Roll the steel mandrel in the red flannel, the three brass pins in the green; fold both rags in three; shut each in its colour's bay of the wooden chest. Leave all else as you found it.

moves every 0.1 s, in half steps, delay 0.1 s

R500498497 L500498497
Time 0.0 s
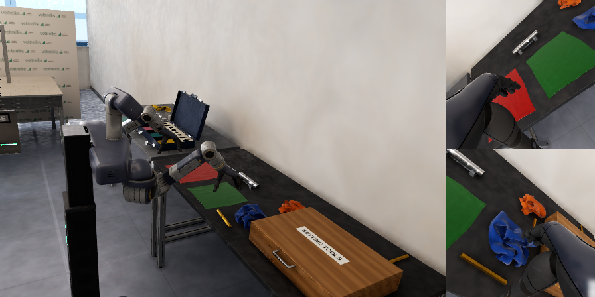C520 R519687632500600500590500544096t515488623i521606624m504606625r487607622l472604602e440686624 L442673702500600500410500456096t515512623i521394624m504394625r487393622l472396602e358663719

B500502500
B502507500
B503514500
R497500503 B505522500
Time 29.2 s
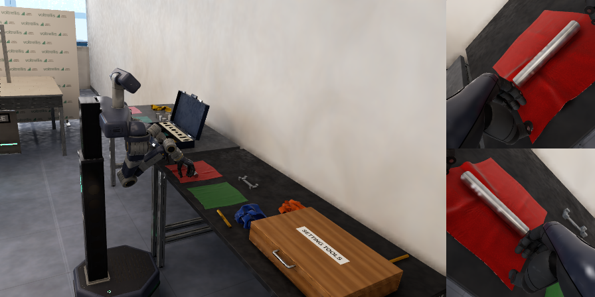C520 R461723736500600500579500561028t515525624i521568626m504568625r487569622l473571609e383719708 L436723783500600500405500470028t515475624i521432625m504432625r488431622l472429609e364684837

hold
L500498497
L500496497
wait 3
R497510497500498500500 L497510497
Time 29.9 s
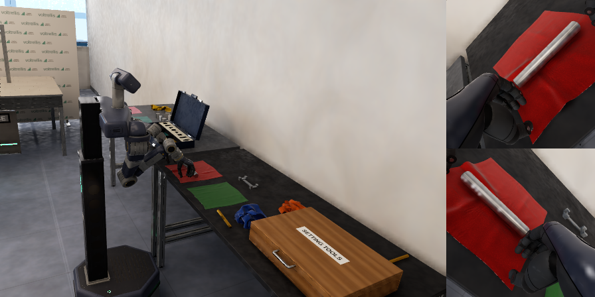C520 R461723736500600500579500561028t515525624i521568626m504568625r487569622l473571609e383719708 L436722783500600500405500470028t515475624i521432625m504432625r488431622l472429609e364683837

R497520497 L496520496e490506499
R499524499 L494524495500500497500e486506498
R500522497 L494522495
R500512497 L496514496
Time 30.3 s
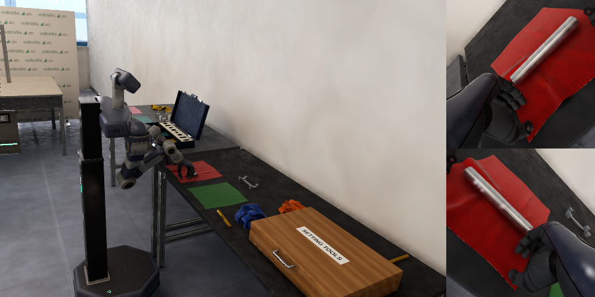C520 R461727736500600500579500561028t515525624i521568626m504568625r487569622l473571609e382721702 L435727783501600500405501470028t515475624i521432625m504432625r488431622l472429609e362685837

hold
R499500499501500501500
hold
hold
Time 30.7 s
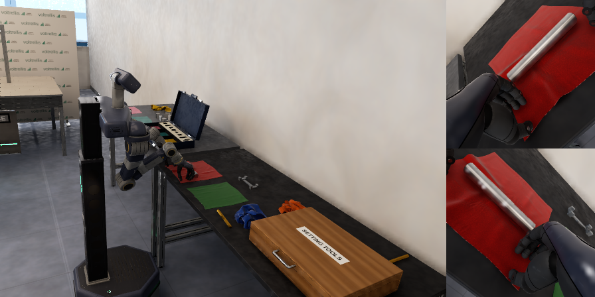C520 R461728736500600500579500561028t515525624i521568626m504568625r487569622l473571609e382721702 L435728783501600500405501470028t515475624i521432625m504432625r488431622l472429609e361685837

hold
R500500497
R500502497 L500502497
R500504497
R497506497
L499502499
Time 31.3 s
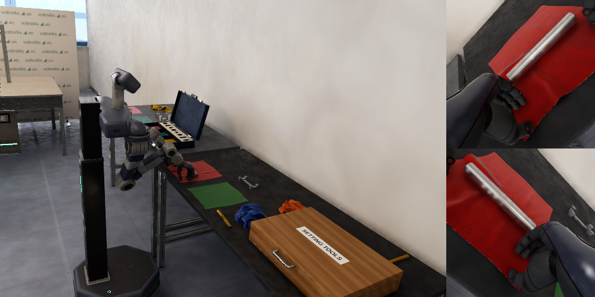C520 R461728736500600501579500561028t515525624i521568626m504568625r487569622l473571609e382722701 L435728782501600500405501470028t515475624i521432625m504432625r488431622l472429609e361685837

R500506497
hold
Rt501499501
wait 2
R501506499t501505500i500495500m500496500r500495500l500495500 L501502499t500495500i500504500m500505500r500505500l500505500
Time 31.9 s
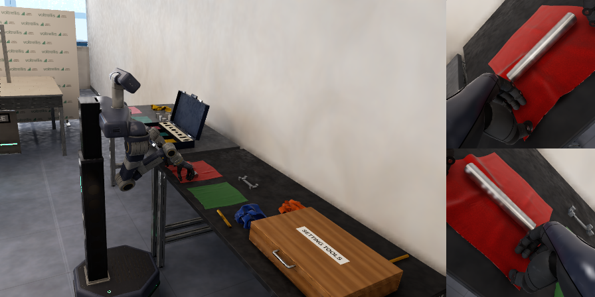C520 R461728736500600501579500561028t515526624i521568625m504568625r487569622l473571609e382722701 L435728783501600500405501470028t515474624i521432625m504432625r488431622l472429609e361685837

R503504500 L503502500
R506504500i500494500m500495500r500495500l500495500 L504502501i500504500m500505500r500505500l500505500
R506504500t500505500i500494500m500495500r500495500l500495500 L506502502t500495500i500504500m500505500r500505500l500505500
R504504501t500504500i500494500m500495500r500495500l500495500 L504502501i500504500m500505500r500505500l500505500
